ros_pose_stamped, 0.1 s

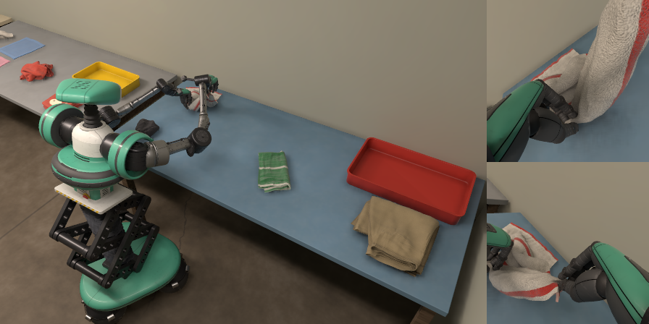R 750 -103 161, 23 15 -96, 91 32 26, 0, tips 16 41 124, 23 54 127, 5 50 126, -13 47 122, -28 49 109. L 748 46 17, 6 -14 -99, -99 13 -8, 5, tips 15 -34 126, 22 -54 127, 4 -56 125, -13 -52 122, -28 -56 109. Base. Camera -672 -1183 1296, 62 38 -68, 50 -87 -3
right_pose: {position: {x: 0.7503, y: -0.1027, z: 0.1609}, orientation: {x: 0.571, y: 0.809, z: 0.128, w: 0.050}}
right_gripper: {position: 0.0000}
right_thumb: {thumb_x: 0.0161, thumb_y: 0.0411, thumb_z: 0.1244}
right_index: {index_x: 0.0226, index_y: 0.0539, index_z: 0.1267}
right_middle: {middle_x: 0.0045, middle_y: 0.0502, middle_z: 0.1259}
right_ring: {ring_x: -0.0127, ring_y: 0.0471, ring_z: 0.1218}
right_little: {little_x: -0.0280, little_y: 0.0492, little_z: 0.1095}
left_pose: {position: {x: 0.7484, y: 0.0456, z: 0.0174}, orientation: {x: 0.655, y: -0.752, z: 0.074, w: 0.023}}
left_gripper: {position: 0.0055}
left_thumb: {thumb_x: 0.0152, thumb_y: -0.0343, thumb_z: 0.1256}
left_index: {index_x: 0.0217, index_y: -0.0539, index_z: 0.1267}
left_middle: {middle_x: 0.0040, middle_y: -0.0556, middle_z: 0.1254}
left_ring: {ring_x: -0.0127, ring_y: -0.0523, ring_z: 0.1219}
left_little: {little_x: -0.0277, little_y: -0.0562, little_z: 0.1091}
base: {forward: 0.0000, left: 0.0000, turn_left: 0.000}

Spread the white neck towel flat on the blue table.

right_pose: {position: {x: 0.7507, y: -0.1029, z: 0.1609}, orientation: {x: 0.571, y: 0.809, z: 0.128, w: 0.050}}
right_thumb: {thumb_x: 0.0213, thumb_y: 0.0834, thumb_z: 0.0982}
right_index: {index_x: 0.0177, index_y: 0.0239, index_z: 0.1114}
right_middle: {middle_x: 0.0050, middle_y: 0.0364, middle_z: 0.1182}
right_ring: {ring_x: -0.0127, ring_y: 0.0473, ring_z: 0.1217}
left_pose: {position: {x: 0.7452, y: 0.0465, z: 0.0138}, orientation: {x: 0.656, y: -0.751, z: 0.071, w: 0.025}}
left_gripper: {position: 0.0000}
left_thumb: {thumb_x: 0.0152, thumb_y: -0.0382, thumb_z: 0.1245}
left_index: {index_x: 0.0212, index_y: -0.0477, index_z: 0.1248}
left_middle: {middle_x: 0.0040, middle_y: -0.0501, middle_z: 0.1254}
left_ring: {ring_x: -0.0126, ring_y: -0.0473, ring_z: 0.1218}
left_little: {little_x: -0.0278, little_y: -0.0512, little_z: 0.1091}
base: {forward: 0.0000, left: 0.0001, turn_left: 0.000}
